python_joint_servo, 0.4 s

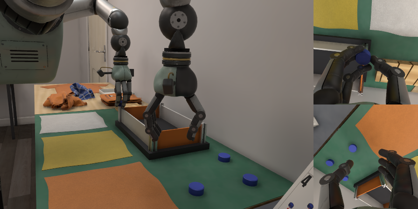R joints 145 76 -140 142 -83 9 6, 334 -351 145, 2 0 -100, -82 58 -1, 59, tips 0 -39 145, 23 38 147, 0 38 147, -23 38 147. L joints 113 37 -115 135 -66 5 95, 373 137 105, -1 -6 -100, 0 100 -6, 29, tips 0 18 142, 23 -13 147, 0 -29 147, -23 9 139. Torso joints 656. Base. Camera 66 -795 330, 44 87 -23, 90 -44 4
right.servo_j([2.531, 1.332, -2.440, 2.478, -1.456, 0.163, 0.108])
right.gripper.move(0.059)
right.move_thumb(0.000, -0.039, 0.145)
right.move_index(0.023, 0.038, 0.147)
right.move_middle(0.000, 0.038, 0.147)
right.move_ring(-0.023, 0.038, 0.147)
left.servo_j([1.964, 0.654, -2.015, 2.352, -1.149, 0.085, 1.655])
left.gripper.move(0.029)
left.move_thumb(0.000, 0.018, 0.142)
left.move_index(0.023, -0.013, 0.147)
left.move_middle(0.000, -0.029, 0.147)
left.move_ring(-0.023, 0.009, 0.139)
torso.move(0.656)
base.move(0.000, 0.000, 0.000)

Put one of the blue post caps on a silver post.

right.servo_j([2.531, 1.331, -2.440, 2.478, -1.456, 0.164, 0.109])
right.move_middle(0.000, 0.037, 0.147)
left.servo_j([1.950, 0.636, -2.022, 2.346, -1.153, 0.066, 1.661])
left.gripper.move(0.014)
left.move_thumb(0.000, -0.007, 0.129)
left.move_index(0.023, 0.007, 0.138)
left.move_middle(0.000, -0.005, 0.141)
left.move_ring(-0.023, 0.010, 0.139)
